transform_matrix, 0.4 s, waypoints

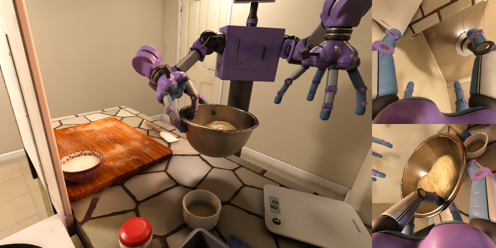R 705 -384 177, 50 66 -57, -34 -45 -82, 26, tips 0 23 150, 94 4 183, 0 69 178, -95 5 183. L 738 -27 237, 0 0 -100, -45 -89 0, 195, tips 0 110 179, 110 0 179, 0 -110 179, -110 0 179. Camera 1288 -481 384, -92 9 -37, 7 100 5
right matrix: 0.799 -0.340 0.496 0.705 -0.601 -0.454 0.658 -0.384 0.001 -0.824 -0.567 0.177; gripper: 0.026; thumb: 0.000 0.023 0.150; index: 0.094 0.004 0.183; middle: 0.000 0.069 0.178; ring: -0.095 0.005 0.183
left matrix: 0.894 -0.448 0.001 0.738 -0.448 -0.894 0.001 -0.027 0.000 -0.001 -1.000 0.237; gripper: 0.195; thumb: 0.000 0.110 0.179; index: 0.110 0.000 0.179; middle: 0.000 -0.110 0.179; ring: -0.110 0.000 0.179

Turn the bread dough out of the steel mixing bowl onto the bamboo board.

right matrix: 0.800 -0.336 0.497 0.692 -0.600 -0.446 0.664 -0.423 -0.001 -0.830 -0.558 0.187; gripper: 0.010; thumb: 0.000 0.038 0.120; index: 0.075 -0.003 0.186; middle: 0.001 0.052 0.177; ring: -0.074 -0.002 0.186
left matrix: 0.894 -0.448 0.002 0.737 -0.448 -0.894 0.001 -0.027 0.001 -0.002 -1.000 0.238
